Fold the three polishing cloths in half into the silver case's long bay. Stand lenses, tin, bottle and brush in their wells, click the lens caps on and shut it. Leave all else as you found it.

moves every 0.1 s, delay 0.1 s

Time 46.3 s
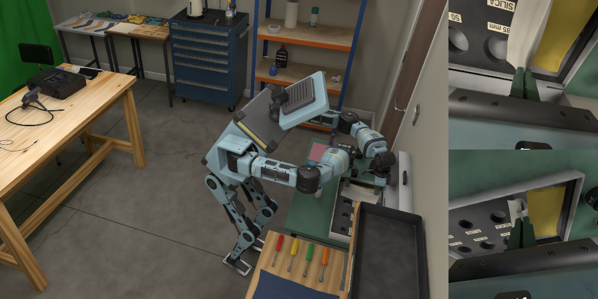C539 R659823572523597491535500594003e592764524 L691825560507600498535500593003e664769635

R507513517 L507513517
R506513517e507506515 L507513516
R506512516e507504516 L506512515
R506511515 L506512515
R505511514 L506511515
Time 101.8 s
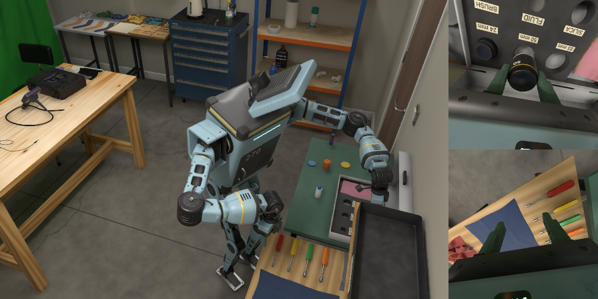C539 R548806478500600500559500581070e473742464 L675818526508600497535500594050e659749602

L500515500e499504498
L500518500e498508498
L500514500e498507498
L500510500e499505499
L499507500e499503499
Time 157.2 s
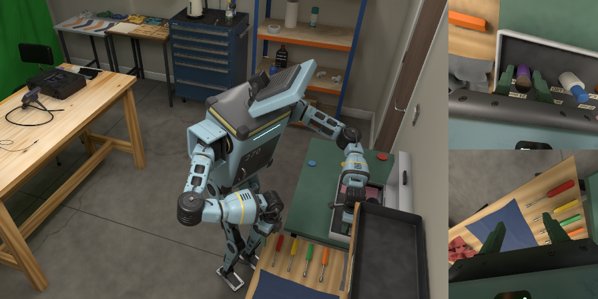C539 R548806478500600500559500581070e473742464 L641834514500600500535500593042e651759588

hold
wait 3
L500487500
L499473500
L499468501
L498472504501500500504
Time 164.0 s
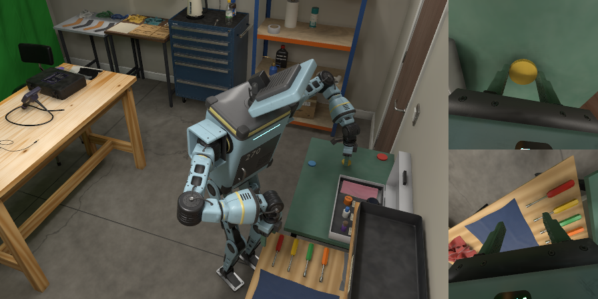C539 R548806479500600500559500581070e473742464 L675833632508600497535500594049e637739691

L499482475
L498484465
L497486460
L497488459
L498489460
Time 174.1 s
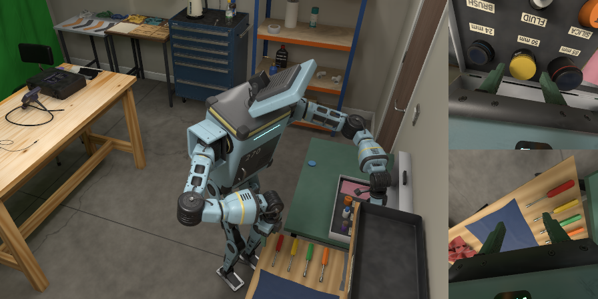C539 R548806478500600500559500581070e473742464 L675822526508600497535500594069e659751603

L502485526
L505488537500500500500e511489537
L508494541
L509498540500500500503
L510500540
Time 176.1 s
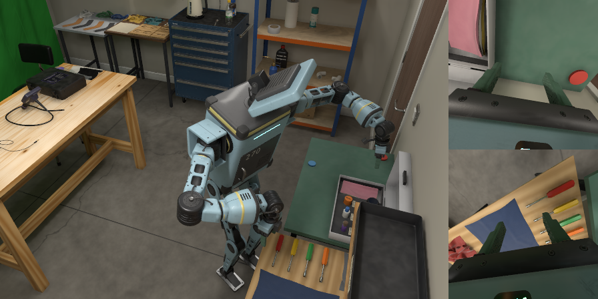C539 R548806479500600500559500581070e473742464 L707816611508600497536500593077e654743670

L526507538
L525508537
L524509535
L522509533
L520509530500500500500
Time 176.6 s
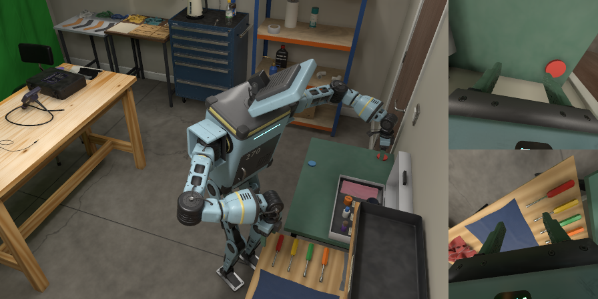C539 R548806478500600500559500581070e473742464 L720820631508600497536500593077e653744672

L519510528
L518512525e506503489
L516515523
L515516521
L511517519
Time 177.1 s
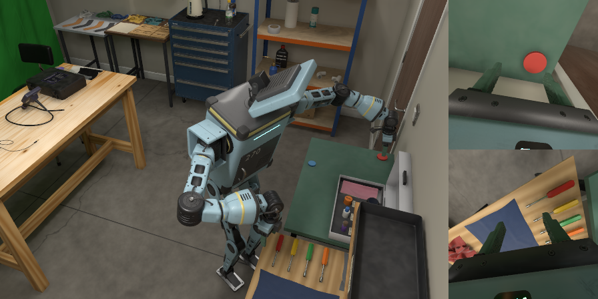C539 R548807479500600500559500581070e473742464 L730827646508600497536500593077e656747667

L507511511
hold
hold
hold
L500505500
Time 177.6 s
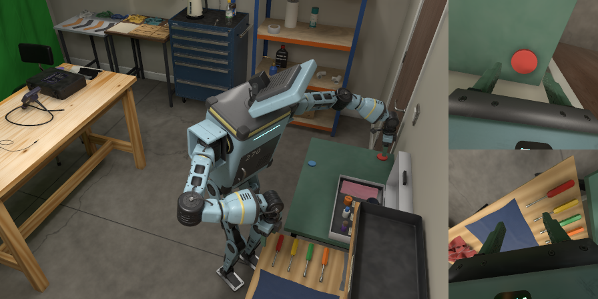C539 R548806478500600500559500581070e473742464 L733831651508600497536500593077e657750662

L500510501500499500497
L500513500
L501514500
L501515500499500500500
L500514500
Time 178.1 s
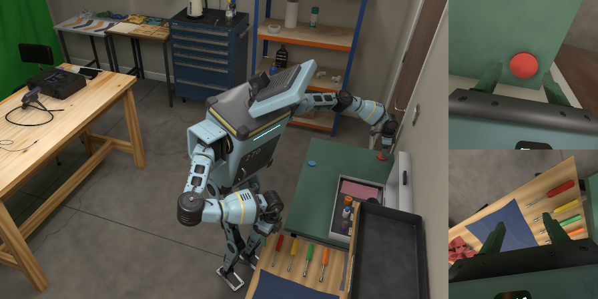C539 R548806479500600500559500581070e473742464 L734836651508600497535500594074e658753660

L500513500
L500511500
hold
L500502500
hold
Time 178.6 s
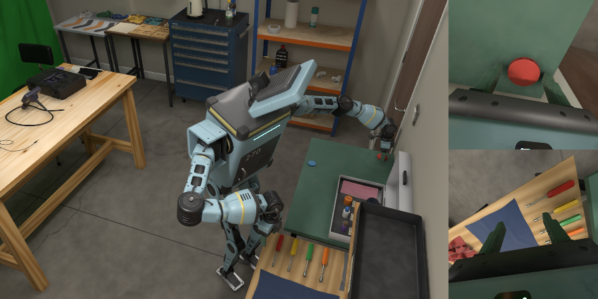C539 R548806478500600500559500581070e473742464 L734842651508600497535500594074e658757656

hold
hold
L500500500500500500491
hold
L500500500500500500491
L500500500500500500491
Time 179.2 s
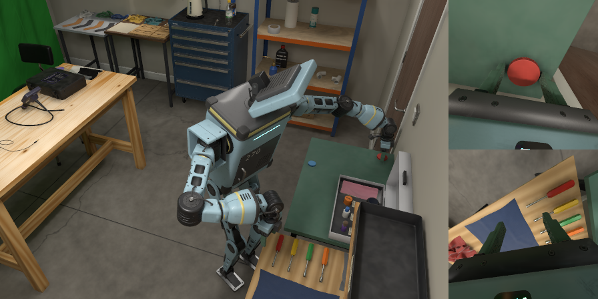C539 R548806478500600500559500581070e473742464 L734842651508600497535500594062e658757656

L500500500500500500491
L500500500500500500491
hold
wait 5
L498487499
L496476498
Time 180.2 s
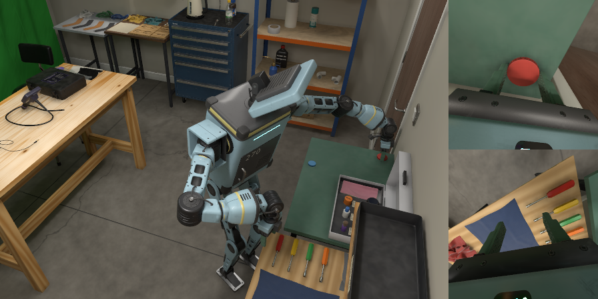C539 R548806478500600500559500581070e473742464 L734842651508600497535500594057e658755658

L494473496
L493479492
L490483486
L486486479
L481487472
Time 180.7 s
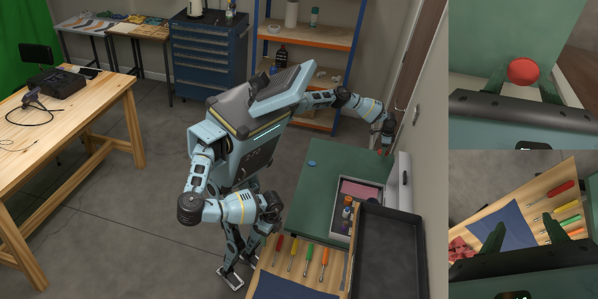C539 R548806479500600500559500581070e473742464 L730831648508600497535500594057e656748666

L477488467
L474489463
L473490460
L472491459
L473491460
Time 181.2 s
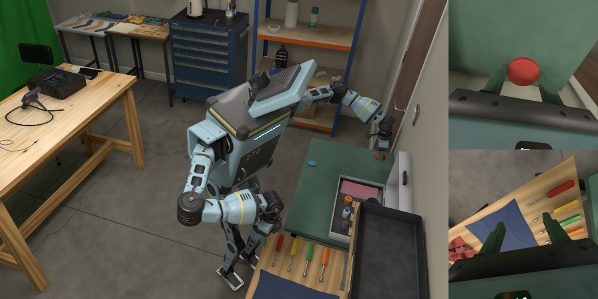C539 R548806479500600500559500581070e473742464 L718824629508600496535500594057e653745672

L475491460500500500500e504496493
L477490460
L479490459
L479493459
L481492458
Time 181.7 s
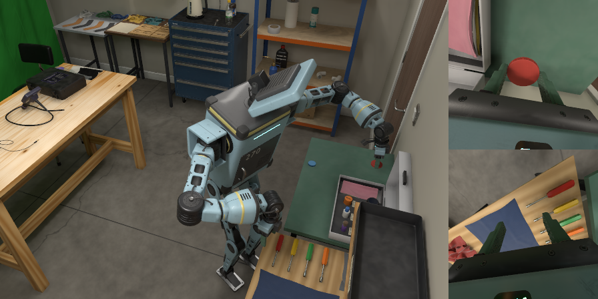C539 R548806478500600500559500581070e473742464 L705819608508600497535500594057e655744668

L481492458
L482493458
L482494458e510499472
L483495459e509498471
L484496460e508499470
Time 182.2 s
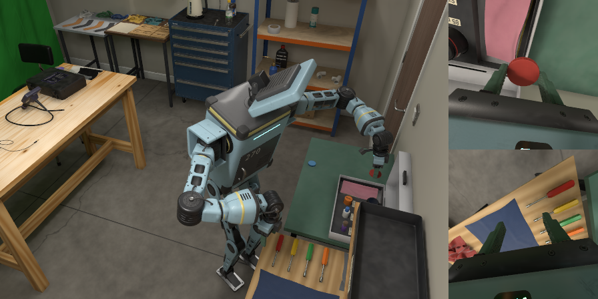C539 R548806479500600500559500581070e473742464 L695816585508600497535500594057e660744656

L485497461
L486497462
L488497463
L489498465
L490500467
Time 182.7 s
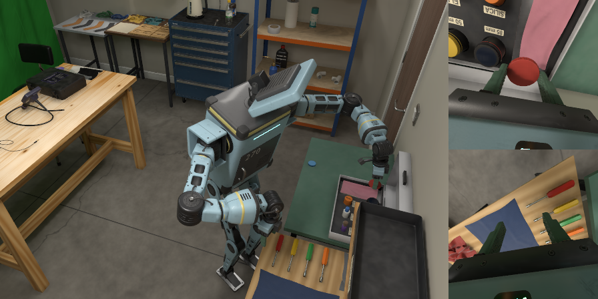C539 R548806478500600500559500581070e473742464 L688814564508600497535500594057e664745639

L491501469
L493502472
L494502475
L496502485
hold
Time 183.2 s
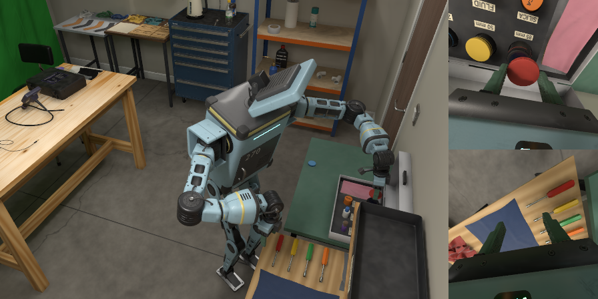C539 R548806478500600500559500581070e473742464 L683814547508600497535500594057e664747623

hold
hold
hold
L500507500e500499498
L500514500
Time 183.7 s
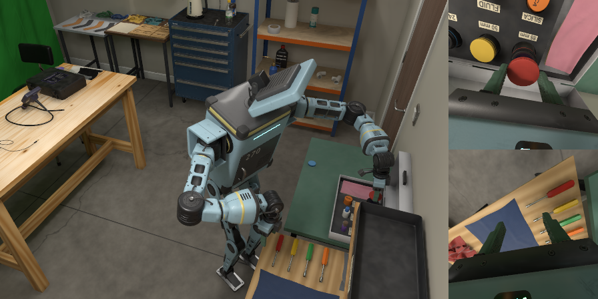C539 R548806479500600500559500581070e473742464 L683814547508600496535500594057e664747624

L499516500
L499514500
L500509500
L500505500
hold
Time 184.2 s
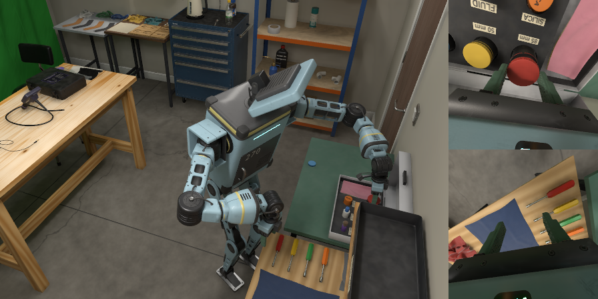C539 R548806478500600500559500581070e473742464 L683821547508600496535500594057e663749623

L500501500
hold
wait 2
L500501500
L500502500
L500502500
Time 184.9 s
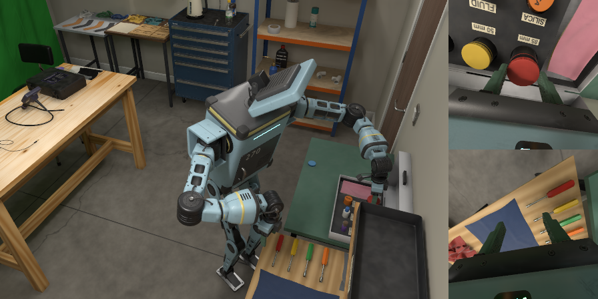C539 R548806478500600500559500581070e473742464 L683822547508600496535500594057e663749622

L500502500
L500502500
L500503500
hold
L500502500
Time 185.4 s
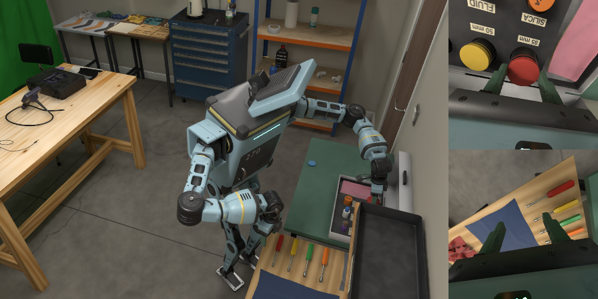C539 R548806478500600500559500581070e473742464 L683823547508600497535500594057e663750622

L500502500
L500503500
hold
L500500500
hold
hold
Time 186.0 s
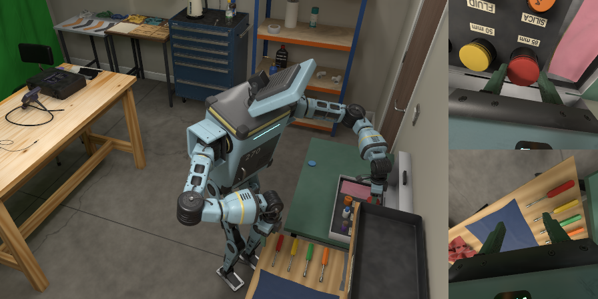C539 R548806479500600500559500581070e473742464 L683824547508600496535501594057e663750622

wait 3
L501501500
L501503500
L500506500
L500508500
L500509500
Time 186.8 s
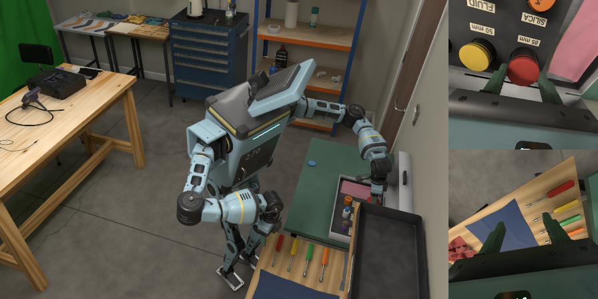C539 R548806479500600500559500581070e473742464 L683824547508600496535501594057e663750622

L500510501
hold
L501510500
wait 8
L501506500
L501503500
L501500500
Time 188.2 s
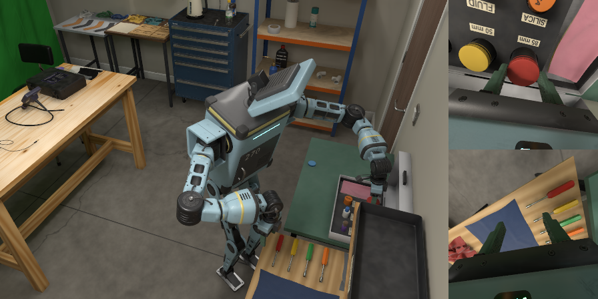C539 R548806479500600500559500581070e473742464 L683824547508600496535501594057e663750622

L501497500
L500496500
hold
hold
hold
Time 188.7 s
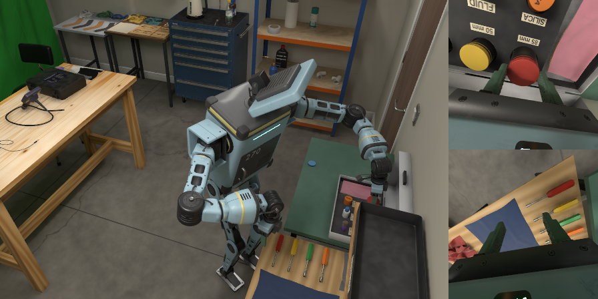C539 R548806478500600500559500581070e473742464 L683823547508600496535500594057e663750622

L500500500
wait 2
L500502500
L500503500
hold
L500501500500500500516
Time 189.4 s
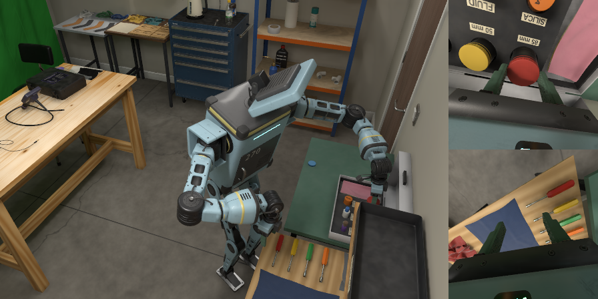C539 R548806478500600500559500581070e473742464 L683824547508600496535500594057e663750622

hold
hold
hold
hold
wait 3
L499488501
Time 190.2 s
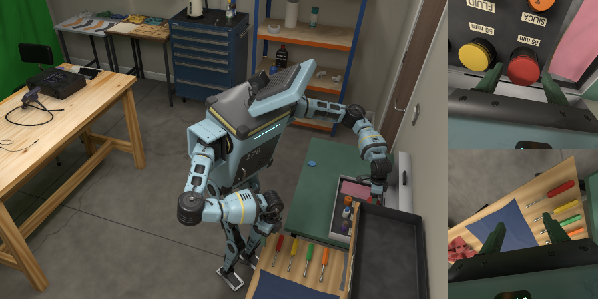C539 R548806478500600500559500581070e473742464 L683824547508600496535500594073e663751622

L497476503501501500500
L495477508501504500500
L491487515501507500497
L488493526500510500500
L486494535500512500500
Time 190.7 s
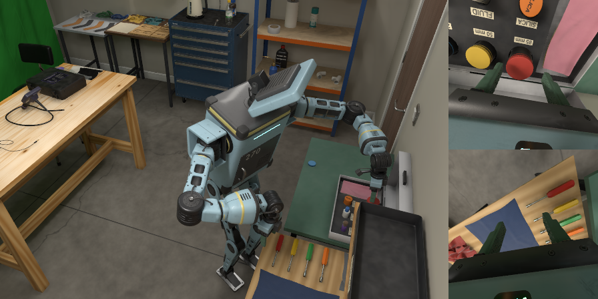C539 R548806478500600500559500581070e473742464 L681816550508600497540499592070e664747627

L486497537500513501500e498493539
L486500534500514501500
L486502532500515500500
L487504532501515500497
L488503532501516500500
